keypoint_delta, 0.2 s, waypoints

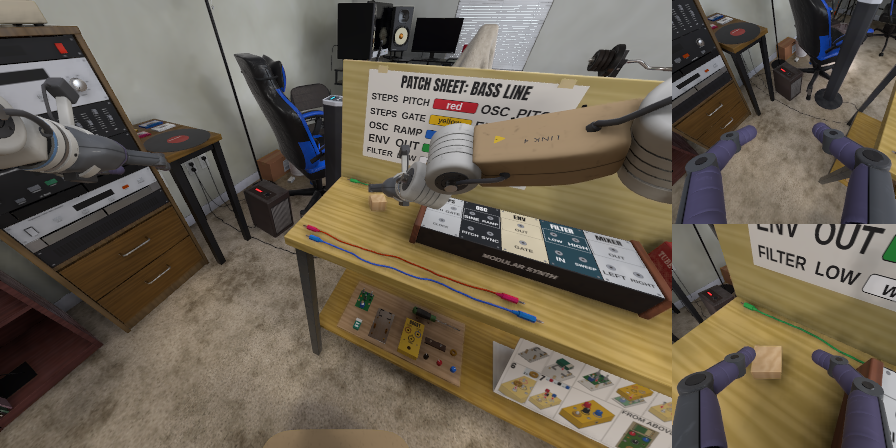R 146 343 533, -3 55 83, 100 -1 3, 60, tips 0 -39 146, 0 38 147. L -352 201 380, -14 59 79, 98 0 18, 60, tips 0 39 146, 0 -37 147. Base. Head 0 41. Camera 422, 0 66 75, 100 0 0

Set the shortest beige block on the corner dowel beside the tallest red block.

R480525517490498499498499504i500500500 L500500500505500501496500500t500500500i500500500 B500500500
